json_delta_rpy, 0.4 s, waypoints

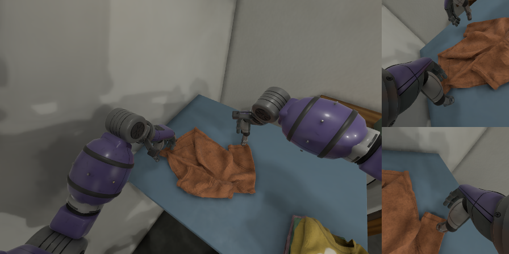R 567 -121 59, -18 -1 -98, 98 8 -18, 52, tips 15 13 125, 21 80 125, 3 81 126, -12 81 122. L 462 147 53, -8 8 -99, -88 47 10, 52, tips 15 -13 124, 21 -81 125, 4 -81 125, -13 -81 122. Base. Head 8 48. Camera 152 11 544, 66 9 -74, 14 -99 0

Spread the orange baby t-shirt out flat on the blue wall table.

{"right": {"position": {"x": -3.9, "y": -11.7, "z": -24.4}, "rotation": {"roll": 0.0, "pitch": 0.0, "yaw": 0.9}, "grip": 0.54, "thumb": {"thumb_x": 0.2, "thumb_y": -0.1, "thumb_z": 0.0}, "index": {"index_x": 0.2, "index_y": 0.3, "index_z": 0.3}, "middle": {"middle_x": -0.6, "middle_y": 0.3, "middle_z": 0.8}, "ring": {"ring_x": 0.0, "ring_y": 0.1, "ring_z": 0.0}}, "left": {"position": {"x": 8.9, "y": -12.3, "z": 34.0}, "rotation": {"roll": -1.3, "pitch": 0.7, "yaw": -0.5}, "grip": 0.54, "thumb": {"thumb_x": 0.0, "thumb_y": 0.5, "thumb_z": -0.1}, "index": {"index_x": -0.2, "index_y": -0.3, "index_z": 0.0}, "middle": {"middle_x": 0.3, "middle_y": -0.2, "middle_z": 0.5}, "ring": {"ring_x": -0.1, "ring_y": -0.2, "ring_z": 0.0}}}
